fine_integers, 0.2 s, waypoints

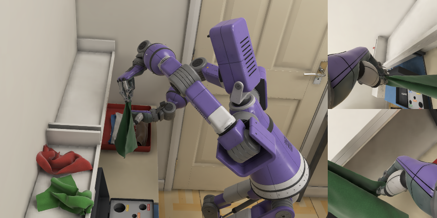R 564 -31 205, 37 90 -24, 92 -39 -1, 0, tips 15 38 126, 25 50 126, 7 51 127, -10 41 66. L 542 25 402, -26 54 -80, -72 -66 -21, 0, tips 15 -41 125, 25 -49 125, 6 -48 125, -10 -43 56. Base. Camera 242 1267 1305, 10 -80 -59, -98 -19 9
56356,-3101,20505,-17055,-11301,-13302,0,1491,3754,12595,2463,4994,12565,702,5056,12743,-1037,4074,6572,54219,2493,40203,-24464,9805,6485,0,1531,-4116,12478,2498,-4913,12535,632,-4810,12523,-995,-4287,5551,0,0,0

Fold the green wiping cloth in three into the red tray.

56378,-3080,20507,-17056,-11302,-13301,0,1591,5454,11995,2163,4194,12265,502,4056,12243,-1037,4074,6272,54221,2488,40212,-24464,9804,6485,0,1662,-6114,11681,2114,-3955,12178,542,-4023,12126,-991,-4203,5612,6,-16,1
